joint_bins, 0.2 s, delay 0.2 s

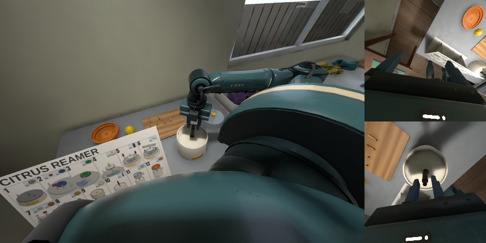R joints 37 82 -45 134 -100 88 109, 306 -315 978, 1 1 -100, -86 -51 -1, 30. L joints 114 45 -86 72 -79 115 -150, 505 314 1252, 0 0 -100, 0 -100 0, 110. Torso joints 456. Base. Head -42 48. Camera 88 -53 1383, 50 -45 -74, -67 -74 0

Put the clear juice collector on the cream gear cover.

132 132 133 119 133 132 114 104 128 128 128 128 128 128 128 255 128 128 128 128 128 128
